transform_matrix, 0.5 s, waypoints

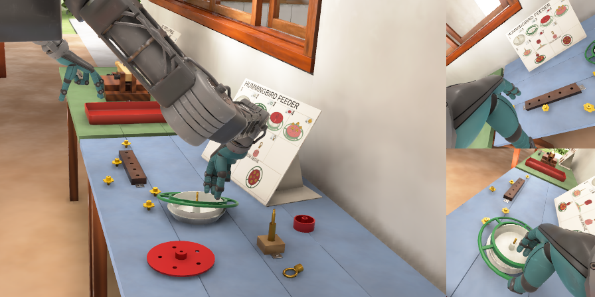R 434 -134 91, -25 -13 -96, 30 93 -21, 52, tips 15 13 124, 24 80 125, 6 80 125, -10 40 66. L 278 366 229, 0 0 -100, -100 0 0, 96, tips 15 12 123, 23 -106 124, 6 -106 125, -10 -41 66. Base. Camera -281 -1199 640, 54 78 -32, 83 -55 6
right matrix: -0.919 0.302 -0.255 0.434 0.342 0.931 -0.129 -0.134 0.198 -0.205 -0.958 0.091; gripper: 0.052; thumb: 0.015 0.013 0.124; index: 0.024 0.080 0.125; middle: 0.006 0.080 0.125; ring: -0.010 0.040 0.066
left matrix: 0.000 -1.000 0.000 0.278 -1.000 0.000 0.000 0.366 0.000 0.000 -1.000 0.229; gripper: 0.096; thumb: 0.015 0.012 0.123; index: 0.023 -0.106 0.124; middle: 0.006 -0.106 0.125; ring: -0.010 -0.041 0.066
base: 0.000 0.000 0.000

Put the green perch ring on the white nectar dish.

right matrix: -0.912 0.369 -0.179 0.407 0.399 0.898 -0.185 -0.133 0.093 -0.240 -0.966 0.077; thumb: 0.015 0.012 0.124
left middle: 0.005 -0.106 0.125; ring: -0.010 -0.040 0.066
